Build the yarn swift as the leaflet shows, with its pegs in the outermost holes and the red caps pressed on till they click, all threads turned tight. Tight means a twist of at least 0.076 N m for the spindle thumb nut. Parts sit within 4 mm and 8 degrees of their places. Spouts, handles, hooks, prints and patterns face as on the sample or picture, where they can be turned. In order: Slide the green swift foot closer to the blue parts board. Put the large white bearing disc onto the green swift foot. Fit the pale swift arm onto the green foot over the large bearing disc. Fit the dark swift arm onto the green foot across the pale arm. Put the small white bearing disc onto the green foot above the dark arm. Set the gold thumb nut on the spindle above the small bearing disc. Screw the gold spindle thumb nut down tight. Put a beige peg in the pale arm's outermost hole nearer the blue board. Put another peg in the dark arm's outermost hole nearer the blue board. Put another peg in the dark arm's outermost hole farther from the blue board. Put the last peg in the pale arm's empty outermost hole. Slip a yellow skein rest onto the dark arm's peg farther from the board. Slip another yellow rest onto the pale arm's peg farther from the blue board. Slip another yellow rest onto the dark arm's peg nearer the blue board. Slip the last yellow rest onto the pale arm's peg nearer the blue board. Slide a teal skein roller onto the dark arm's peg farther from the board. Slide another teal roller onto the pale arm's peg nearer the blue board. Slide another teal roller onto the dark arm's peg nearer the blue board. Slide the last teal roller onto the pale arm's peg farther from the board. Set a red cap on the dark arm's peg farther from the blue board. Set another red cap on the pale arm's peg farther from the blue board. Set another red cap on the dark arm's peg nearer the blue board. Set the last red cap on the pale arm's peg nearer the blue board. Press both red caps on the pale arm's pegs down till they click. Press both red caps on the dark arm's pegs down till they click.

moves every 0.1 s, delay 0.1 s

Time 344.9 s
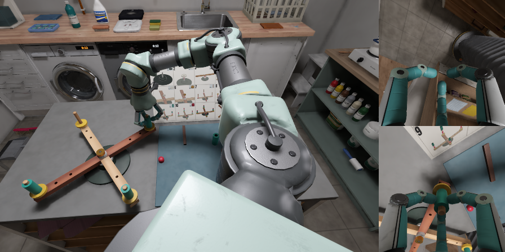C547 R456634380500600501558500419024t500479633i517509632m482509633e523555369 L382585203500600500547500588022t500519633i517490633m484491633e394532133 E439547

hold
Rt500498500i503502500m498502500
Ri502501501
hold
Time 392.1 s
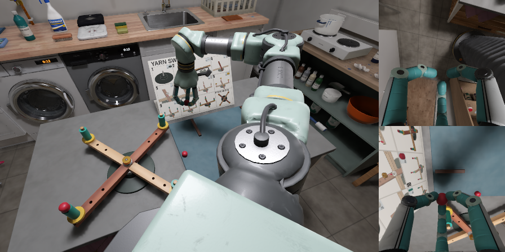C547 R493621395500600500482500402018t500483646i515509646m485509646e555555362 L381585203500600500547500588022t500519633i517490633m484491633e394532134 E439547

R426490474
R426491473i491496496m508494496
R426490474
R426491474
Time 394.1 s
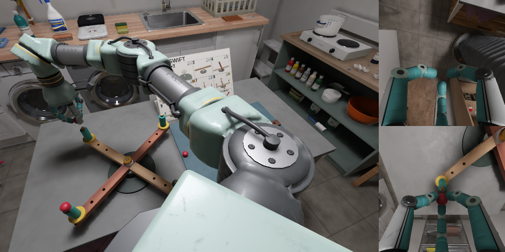C547 R398614363500600500483500401018t500483646i515509646m485509646e469555352 L382586203500600500547500588022t500519633i517490633m484491633e395532134 E439547

hold
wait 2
R503499500
hold
R503499501
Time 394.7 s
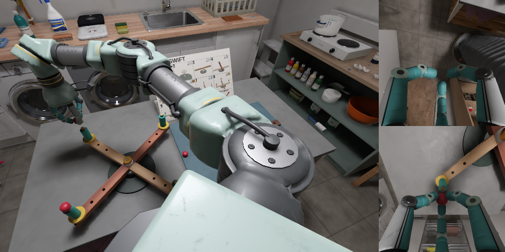C547 R398615363500600500483500401018t500483646i515509646m485509646e469555352 L382586203500600500547500588022t500519633i517490633m484491633e395532133 E439547

hold
hold
hold
hold
R502503499i492494496m509495496
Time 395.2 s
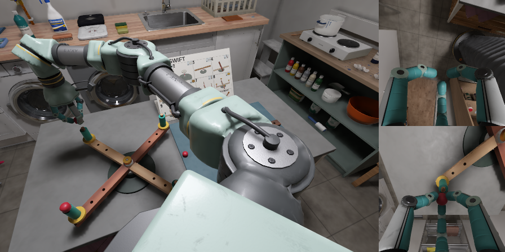C547 R398615363500600500483500401018t500483646i515509646m485509646e469555352 L382586203500600500547500588022t500519633i517490633m484491633e395532133 E439547

R503509498
R503515498
R503519498
R502518499
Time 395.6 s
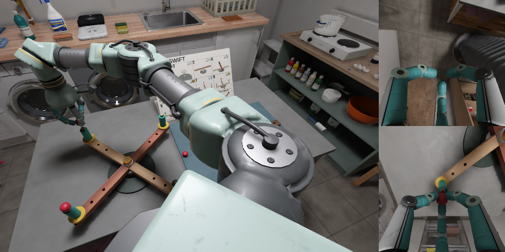C547 R399618363500600500483500401018t500483646i515508646m485509646e469557352 L382586203500600500547500588022t500519633i517490633m484491633e395532134 E439547

R502516499
R502512499
R502510499
hold
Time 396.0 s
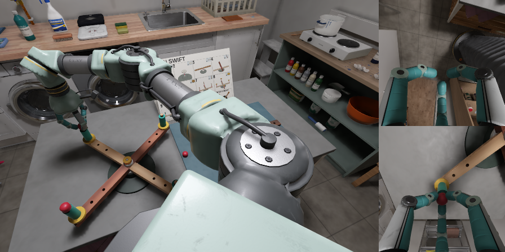C547 R399623363500600500483500401018t500483646i515508646m485509646e469560352 L382586203500600500547500588022t500519633i517490633m484491633e395532133 E439547

hold
R501500500
Ri491496496
hold
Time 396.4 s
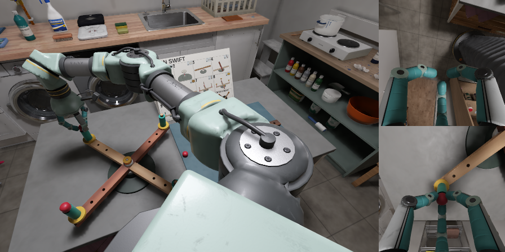C547 R399624363499600500483500401018t500483646i515508646m485509646e469561352 L382586203500600500547500588022t500519633i517490633m484491633e395532133 E439547

hold
Rt500505498i493496497m506496497
Rt500502499i498499499m502499499
Rt500499500i501500500m499500500
Rt500498500i502501500m498501500
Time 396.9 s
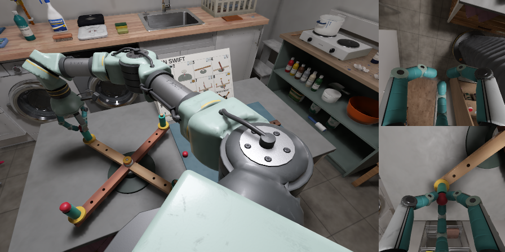C547 R399624363500600500483500401019t500483646i515509646m485509646e469561352 L382586203500600500547500588022t500519633i517490633m484491633e395532134 E439547

Rt500497500i503501500m497501500
Rt500497500i502501500m498501500
hold
Rt500498500i501501500m499501500
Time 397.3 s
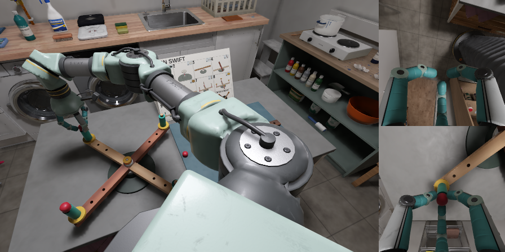C547 R399624363500600500483500401026t500479646i518510646m482511646e469561352 L382586203500600500547500588022t500519633i517490633m484491633e395532133 E439547

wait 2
R502498499i501500500
R502492500
R503485500
R508470502500498500500
R517459504500495499500
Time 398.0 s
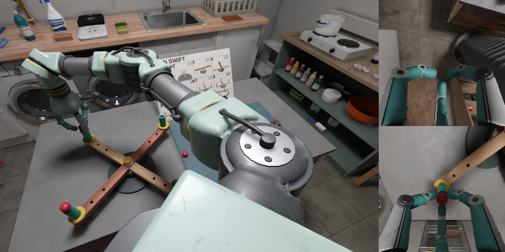C547 R399623363499600500483500401028t500478646i519511646m481511646e469560352 L382586203500600500547500588022t500519633i517490633m484491633e395532133 E439547

R533455508500489500500
R549459513500484500500
R563472517500479500500
R571485520500476499500
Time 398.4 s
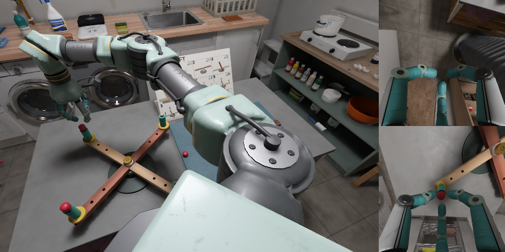C547 R408610366499600500494500400028t500478646i519511646m481511646e482551360 L382586203500600500547500588022t500519633i517490633m484491633e395532134 E439547

R575498521500475499500
R575505521500475499500
R575511521500475499500
R574513521500475499500
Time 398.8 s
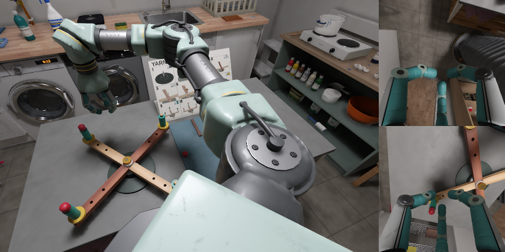C547 R426608371500600500516500401028t500478646i519511646m481511646e497550366 L382585203500600500547500588022t500519633i517490633m484491633e394532133 E439547

R574514521499475500500
R574515520499475500500
R575515520499475500500
R574515520500475500500
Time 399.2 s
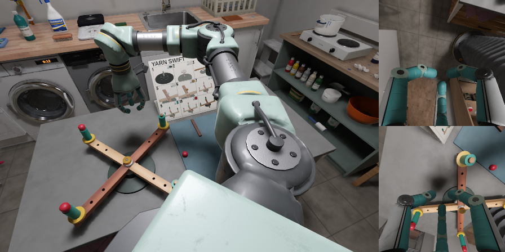C547 R448613378500600500541500409028t500478646i519511646m481511646e519552369 L382586203500600500547500588022t500519633i517490633m484491633e394532133 E439547

R574514521500475500500
R574514521500475500500
R574515521500475499500
R574515520500475499500
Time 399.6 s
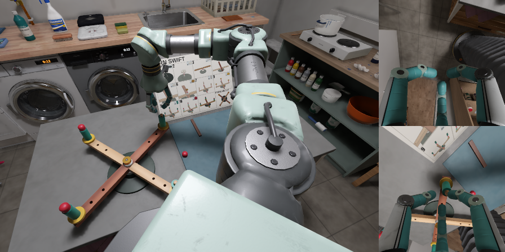C547 R470617384500600500563500423028t500478646i519511646m481511646e539553367 L382585203500600500547500588022t500519633i517490633m484491633e394532133 E439547

R574515520500475500500
R574514520500475500500
R574514520500475500500
R574514520500475500500
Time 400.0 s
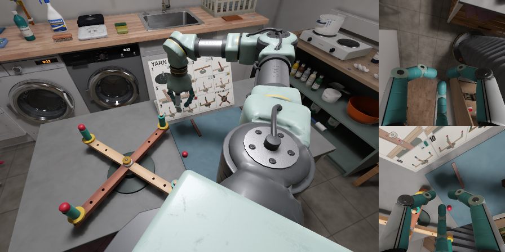C547 R495623392500600500583500444028t500478646i519511646m481511646e560554360 L381585203500600500547500588022t500519633i517490633m484491633e394532134 E439547

R574514520500475500500
R573514520500475500500
R573514521501474500500e531500481
R573514521501474500500e527501481 Le499502501
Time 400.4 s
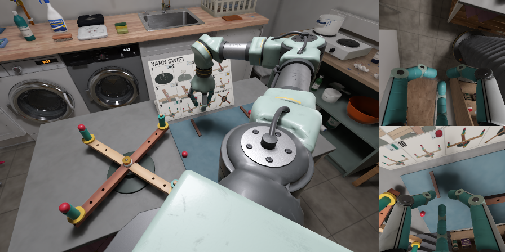C547 R517628398500600499595500467028t500478646i519511646m481511646e571553354 L381585203500600500547500588022t500519633i517490633m484491633e394532134 E439547

R574515520501474500500e523502482
R574514520500475500500e519501486
R574514520500475500500e514500489
R574514520500475500500e509500492
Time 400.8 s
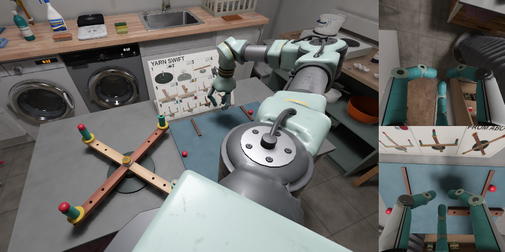C547 R536632404500600500600500490028t500478646i519511646m481511646e577553350 L381585203500600500547500588022t500519633i517490633m484491633e393532134 E439547

R573514520501475500500e506502494
R571515520501475500500e500504499
R564516517501478499500
R554516515501481499500
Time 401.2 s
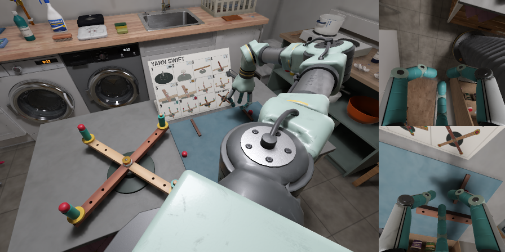C547 R558637410500600499599500515028t500478646i519511646m481511646e580554348 L381585203500600500547500588022t500519633i517490633m484491633e393532134 E439547

R538515510501486499500
R524513506
R513508502500495500500
R506504500500498500500
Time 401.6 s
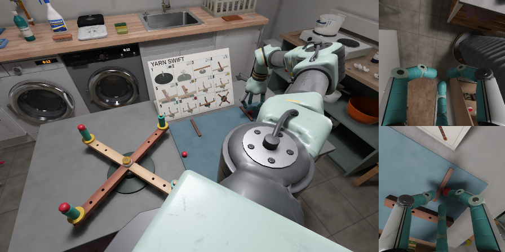C547 R571642414500600500595500532028t500478646i519511646m481511646e577556349 L381586203500600500547500588022t500519633i517490633m484491633e393533134 E439547

hold
hold
hold
hold
hold
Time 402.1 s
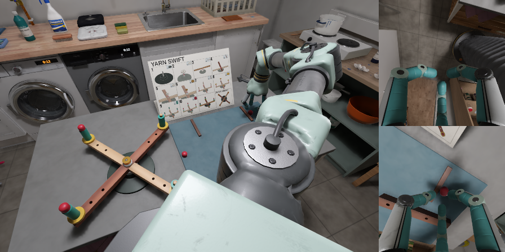C547 R573644415500600500594500534028t500478646i519511646m481511646e576556350 L381586203500600500547500588022t500519633i517490633m484491633e393533134 E439547

hold
R499498498
hold
R499498498
hold
R500498498
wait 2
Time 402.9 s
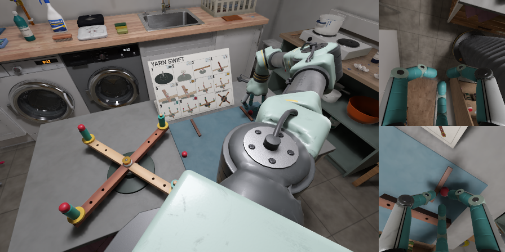C547 R573644415500600500594500534028t500478646i519511646m481511646e576556350 L381586203500600500547500588022t500519633i517490633m484491633e393533134 E439547

Rt500509500i503502500m496502500
Rt500523492
Rt500529483i503502500
Rt500530475
Rt500524475
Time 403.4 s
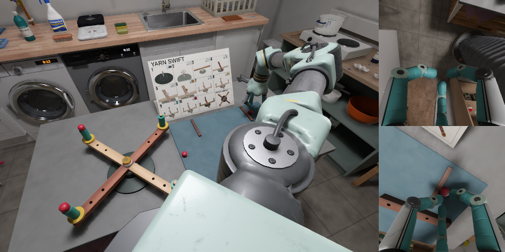C547 R573644415500600500594500534019t500499639i522513646m478513646e577556350 L381586203500600500547500588022t500519633i517490633m484491633e393533134 E439547

Rt500519478
Rt500512485
Rt500505488
hold
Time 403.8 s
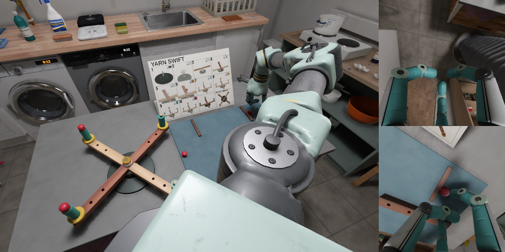C547 R573644414500600500594500534037t500527610i523513646m477513646e577556350 L381586203500600500547500588022t500519633i517490633m484491633e393533134 E439547

Rt500499495
Rt500499496
Rt500499497
hold
Rt500500499
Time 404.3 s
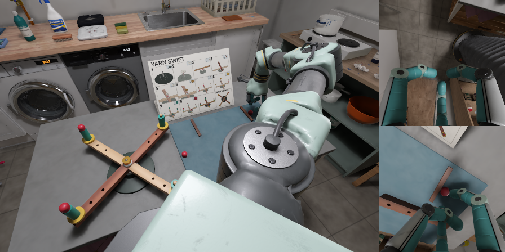C547 R573644415500600500594500534038t500527599i523513646m477513646e577556350 L381586203500600500547500588022t500519633i517490633m484491633e393533134 E439547

R500499499t500499499
R500504499t500499499
R500511499t500499498
R500519498t500500499
R499523499
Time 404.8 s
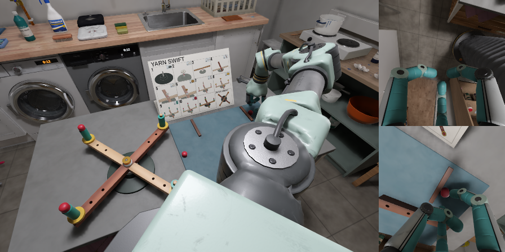C547 R573647415500600500594500534037t500527597i523513646m477513646e575557351 L381586203500600500547500588022t500519633i517490633m484491633e393533134 E439547

R499521499t500501501
R500516499
R501509499t500501502
Rt500501502
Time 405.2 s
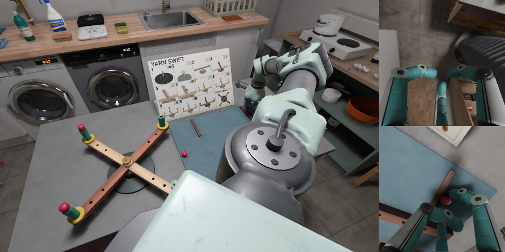C547 R572652414500600500594500534038t500527599i523513646m477513646e572558353 L381586203500600500547500588022t500519633i517490633m484491633e393533134 E439547

Rt500500502
Rt500500503
hold
hold
Ri496498501m503498501
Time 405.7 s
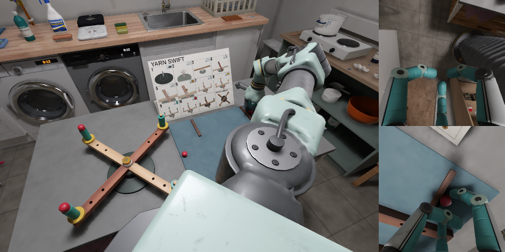C547 R572653415500600500594500534038t500528603i523513646m477513646e571559354 L381586203500600500547500588022t500519633i517490633m484491633e393533134 E439547

Ri492496497m508495497
Ri492496497
Rt500500499i492495496m508495496
Ri492496496m508496496
